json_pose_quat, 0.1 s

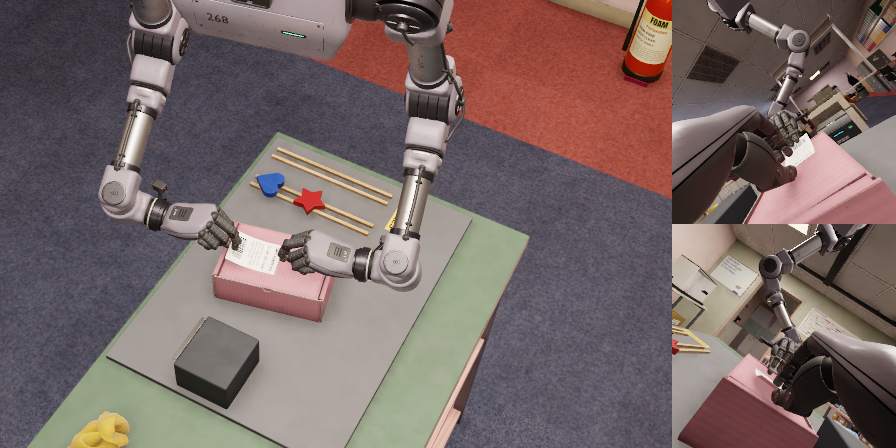R 115 -44 111, 0 72 -69, 0 69 72, 2, tips 15 34 124, 21 51 125, 5 50 125, -11 40 66, -27 38 60. L 117 75 108, 0 -72 -69, 0 69 -72, 12, tips 15 -33 124, 22 -61 125, 5 -61 125, -11 -40 66, -27 -37 60. Base. Camera 1208 355 1595, -62 -11 -77, -25 97 6
{"right": {"position": [0.115, -0.044, 0.111], "rotation": [0.002, 0.001, -0.920, -0.391], "gripper": 0.002, "thumb": [0.015, 0.034, 0.124], "index": [0.021, 0.051, 0.125], "middle": [0.005, 0.050, 0.125], "ring": [-0.011, 0.040, 0.066], "little": [-0.027, 0.038, 0.060]}, "left": {"position": [0.117, 0.075, 0.108], "rotation": [0.001, -0.002, 0.920, -0.392], "gripper": 0.012, "thumb": [0.015, -0.033, 0.124], "index": [0.022, -0.061, 0.125], "middle": [0.005, -0.061, 0.125], "ring": [-0.011, -0.040, 0.066], "little": [-0.027, -0.037, 0.060]}, "base": [0.000, 0.000, 0.000]}

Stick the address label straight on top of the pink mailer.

{"right": {"position": [0.115, -0.044, 0.100], "gripper": 0.000, "thumb": [0.015, 0.038, 0.124], "index": [0.021, 0.050, 0.125], "middle": [0.005, 0.051, 0.126], "ring": [-0.011, 0.041, 0.066], "little": [-0.027, 0.038, 0.059]}, "left": {"position": [0.118, 0.075, 0.107], "rotation": [0.001, -0.003, 0.921, -0.390], "gripper": 0.033, "thumb": [0.012, -0.013, 0.126], "ring": [-0.012, -0.040, 0.066]}}
